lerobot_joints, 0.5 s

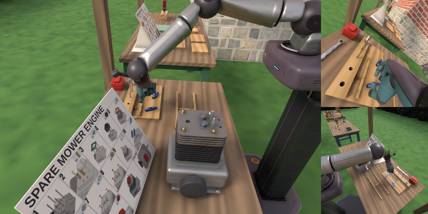R joints 11 86 43 56 97 -82 -39, 641 -27 71, -1 0 -100, -15 -99 0, 8, tips 17 31 106, 18 64 108, 6 44 74, -10 40 66, -21 39 59. Torso joints 785. Base. Camera 532 787 628, 3 -81 -59, -100 -6 3
{"j1.pos": 11.2, "j2.pos": 86.4, "j3.pos": 42.6, "j4.pos": 56.5, "j5.pos": 97.4, "j6.pos": -82.2, "j7.pos": -38.5, "grip.pos": 8, "thumb_x.pos": 17.3, "thumb_y.pos": 30.7, "thumb_z.pos": 106.4, "index_x.pos": 18.0, "index_y.pos": 63.7, "index_z.pos": 107.9, "middle_x.pos": 6.0, "middle_y.pos": 43.5, "middle_z.pos": 74.2, "ring_x.pos": -9.5, "ring_y.pos": 39.9, "ring_z.pos": 66.2, "little_x.pos": -21.4, "little_y.pos": 39.3, "little_z.pos": 59.2, "t1.pos": 784.6, "forward.pos": 0.0, "left.pos": 0.0, "turn_left.pos": 0.0}

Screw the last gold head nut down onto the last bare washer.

{"j1.pos": 8.5, "j2.pos": 92.8, "j3.pos": 40.9, "j4.pos": 46.7, "j5.pos": 92.9, "j6.pos": -75.4, "j7.pos": -48.7, "grip.pos": 8, "thumb_x.pos": 18.0, "thumb_y.pos": 29.9, "thumb_z.pos": 106.4, "index_x.pos": 18.1, "index_y.pos": 63.1, "index_z.pos": 108.2, "middle_x.pos": 5.7, "middle_y.pos": 43.7, "middle_z.pos": 73.8, "ring_x.pos": -9.6, "ring_y.pos": 39.9, "ring_z.pos": 66.3, "little_x.pos": -21.2, "little_y.pos": 39.3, "little_z.pos": 59.3, "t1.pos": 784.6, "forward.pos": 0.0, "left.pos": 0.1, "turn_left.pos": 0.0}
